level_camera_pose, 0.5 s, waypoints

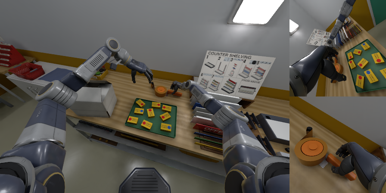R 250 614 632, -29 95 12, 6 -10 99, 45, tips 15 17 124, 21 77 125, 4 77 125, -12 78 122, -28 80 109. L -16 371 463, 16 99 6, -98 15 14, 83, tips 15 2 125, 21 -96 125, 4 -96 125, -12 -96 121, -27 -97 106. Base. Head 0 47. Camera 664, 0 74 67, 100 0 0
R563654408471595512506490599045t500500500i500500500m500500500r500500500l500500500 L496593366516599506402515514083t500500500i500500500m500500500r500500500l500500500 B500500500 E500500

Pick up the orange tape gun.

R563658408472595512505489599045 Ll500500501
